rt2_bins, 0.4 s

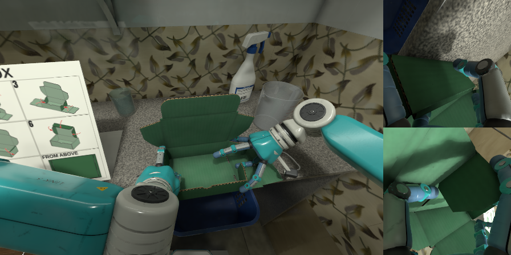R 372 -116 26, -9 70 -71, -8 70 71, 83, tips 0 -24 118, 72 0 121, 0 73 124, -63 0 122. L 332 76 37, 66 11 -75, -6 99 9, 28, tips 0 20 123, 96 0 108, 0 -21 128, -65 0 123. Base. Head 0 45. Camera 156 1 384, 71 0 -71, 0 -100 0

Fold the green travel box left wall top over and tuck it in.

0 128 128 128 128 128 128 71 128 128 128 128 128 128 128 128 128 128 128 128 128 128 128 128 128 128 189 128 128 128 128 128 128 128 117 128 128 128 128 128 128 128 128 128
